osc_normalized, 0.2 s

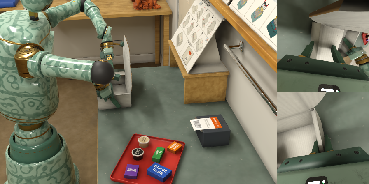R 438 -129 20, 49 1 -87, -2 -100 -2, 13. L 436 93 82, 10 -50 -86, -6 -87 50, 58. Base. Camera 337 -1616 933, 12 86 -50, 99 -15 -3

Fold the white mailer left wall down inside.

[0.000, 0.000, 0.000, 0.000, 0.000, 0.000, 0.77, -0.003, -0.011, -0.039, 0.148, -0.019, 0.021, 0.00, 0.000, 0.000, 0.000]
